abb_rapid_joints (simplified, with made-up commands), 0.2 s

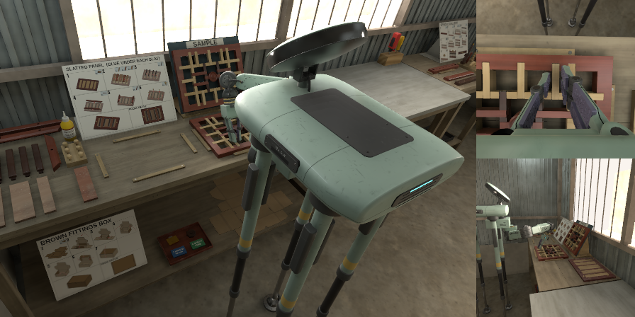R joints 72 105 -83 123 -54 103 -127, 514 -59 47, -42 0 -91, -1 100 0, 20. Torso joints 579. Base. Camera -416 611 861, 62 -47 -63, -52 -84 11
MoveAbsJ [72.0,104.9,-82.7,123.0,-54.0,103.2,-127.1], v10, fine, tool0;
g_MoveTo 20.0;
Set_torso [578.7];
Set_base [0.0,0.0,0.0];

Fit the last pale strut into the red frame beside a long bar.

MoveAbsJ [73.3,107.6,-78.7,122.6,-49.6,105.2,-127.0], v200, fine, tool0;
g_MoveTo 60.0;
Set_base [0.0,-0.1,0.0];
